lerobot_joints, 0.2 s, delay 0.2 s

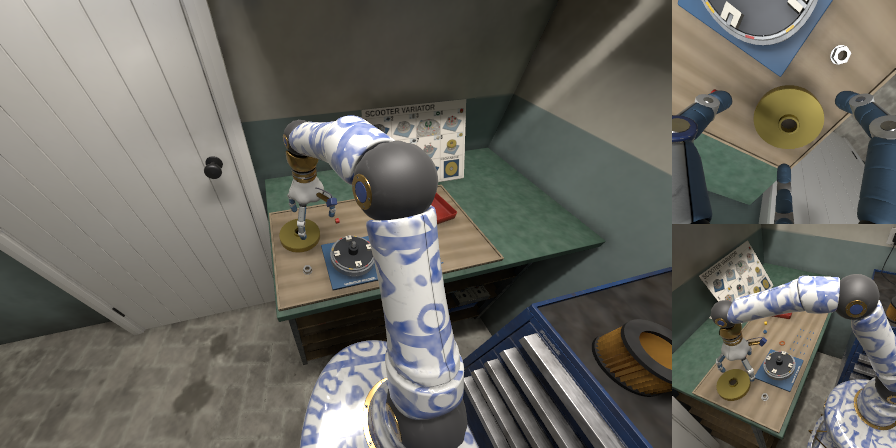R joints -10 28 10 84 -5 67 -81, 544 142 119, 1 0 -100, -19 98 0, 114, tips 0 -66 147, 57 33 147, -56 32 147. Torso joints 480. Base. Head -8 47. Camera 19 140 645, 68 -10 -73, -14 -99 0
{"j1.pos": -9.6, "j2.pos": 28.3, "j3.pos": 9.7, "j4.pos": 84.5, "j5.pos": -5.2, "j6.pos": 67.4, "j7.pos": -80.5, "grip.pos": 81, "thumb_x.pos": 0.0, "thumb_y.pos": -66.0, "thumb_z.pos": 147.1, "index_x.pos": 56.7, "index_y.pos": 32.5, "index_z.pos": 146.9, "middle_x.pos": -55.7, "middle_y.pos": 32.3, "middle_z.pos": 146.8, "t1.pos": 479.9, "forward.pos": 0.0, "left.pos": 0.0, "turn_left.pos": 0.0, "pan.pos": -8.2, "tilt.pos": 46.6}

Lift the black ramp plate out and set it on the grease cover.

{"j1.pos": -5.6, "j2.pos": 15.5, "j3.pos": 5.1, "j4.pos": 98.4, "j5.pos": -1.9, "j6.pos": 66.3, "j7.pos": -68.2, "grip.pos": 62, "thumb_x.pos": 0.0, "thumb_y.pos": -56.0, "thumb_z.pos": 147.1, "index_x.pos": 40.5, "index_y.pos": 23.1, "index_z.pos": 146.9, "middle_x.pos": -44.4, "middle_y.pos": 25.3, "middle_z.pos": 146.7, "t1.pos": 479.8, "forward.pos": 0.0, "left.pos": -0.1, "turn_left.pos": 0.0, "pan.pos": -8.3, "tilt.pos": 46.7}
